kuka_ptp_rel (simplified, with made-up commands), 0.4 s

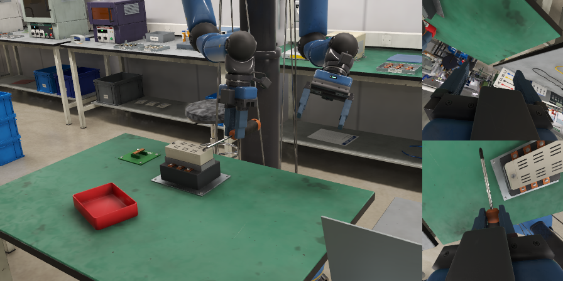R joints -32 27 74 -9 -93 64, 568 42 142, 20 -7 -98, -54 -84 -5, 27. L joints 17 -6 112 28 -66 161, 539 259 180, 71 -23 -67, 9 97 -23, 94. Torso joints 830. Base. Camera 1667 280 560, -90 -25 -36, -24 97 -5

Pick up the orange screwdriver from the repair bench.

R: PTP_REL {A1 0.00, A2 1.00, A3 -2.07, A4 0.01, A5 0.76, A6 0.12}
R: GRIP(13.7)
L: PTP_REL {A1 0.25, A2 0.79, A3 -1.25, A4 0.26, A5 0.04, A6 -0.30}
SET_base({forward -0.8, left -0.4, turn_left -0.01})
